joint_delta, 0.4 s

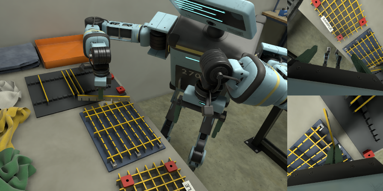R joints 103 82 -72 127 88 -92 -75, 388 -384 83, 1 -1 -100, -86 -50 -1, 3. L joints 133 16 -78 78 99 -107 65, 540 59 257, 0 0 -100, 0 -100 0, 110. Torso joints 364. Base. Camera 1065 76 730, -74 -28 -61, -42 90 10

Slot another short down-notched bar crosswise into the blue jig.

R564386443474493489417497 L502500501500501499500500 T498 B500500500
